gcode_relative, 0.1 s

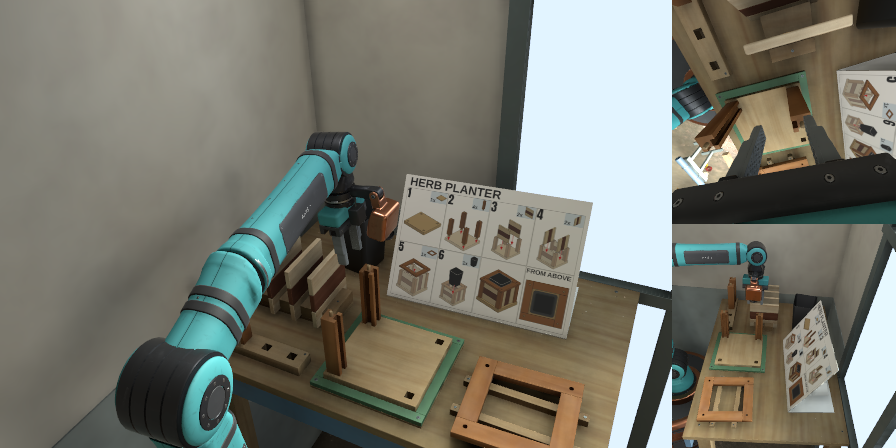R 463 155 231, 3 -9 -99, 96 27 1, 48. Camera -233 -598 958, 56 63 -54, 71 -70 -8

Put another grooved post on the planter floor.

G91 G1 X-16.2 Y13.0 Z-1.2 A0.5 B0.0 C0.0 S48.3
